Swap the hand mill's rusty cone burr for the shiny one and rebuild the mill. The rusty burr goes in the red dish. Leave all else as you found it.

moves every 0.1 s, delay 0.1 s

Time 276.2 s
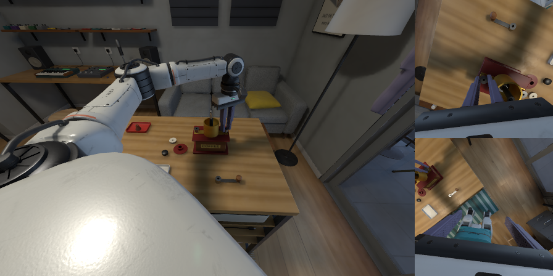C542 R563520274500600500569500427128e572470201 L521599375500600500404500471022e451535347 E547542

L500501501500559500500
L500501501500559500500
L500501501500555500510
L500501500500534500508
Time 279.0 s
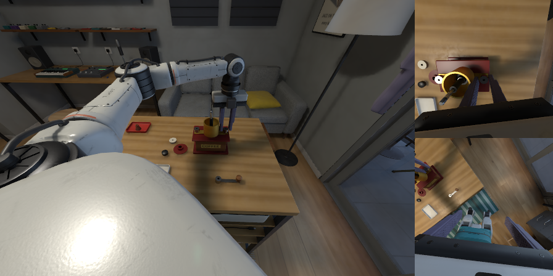C542 R563521274500600500569500428128e573470201 L521599375500600500594500534030e451535347 E547542

L499501500500441500500
L500500500500441500500
L500500500500445500470e501497500
L500500500500466500500
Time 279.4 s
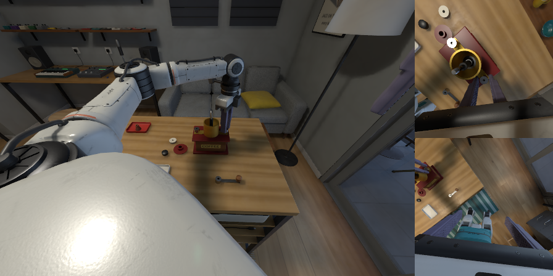C542 R563521274500600500569500427128e573470201 L521599375500600500533500595030e451534347 E547542

L501499500500488500500
hold
L500500500
hold
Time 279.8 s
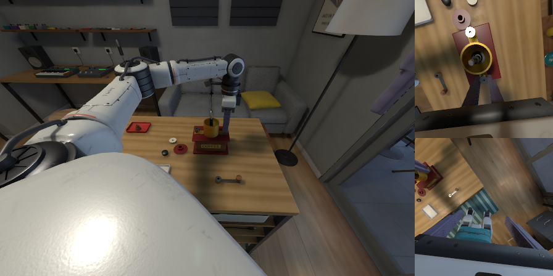C542 R563521274500600500569500427128e573470201 L521599375500600500513500599023e451534347 E547542

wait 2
L500500500500525500500
L500500500500550500500
L500500500500558499500
L500500500500559500500
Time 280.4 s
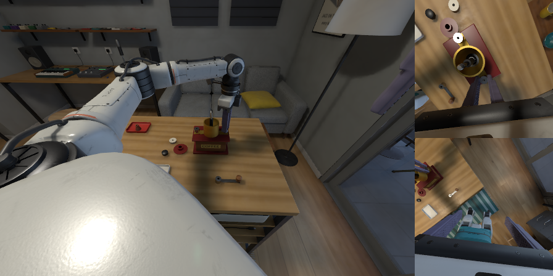C542 R563521274500600500569500427128e572470201 L521599375500600500557500582023e451535347 E547542

L500500500500559500500e501497500
L500500500500559500500
L500500500500559500500
L500500500500559500500
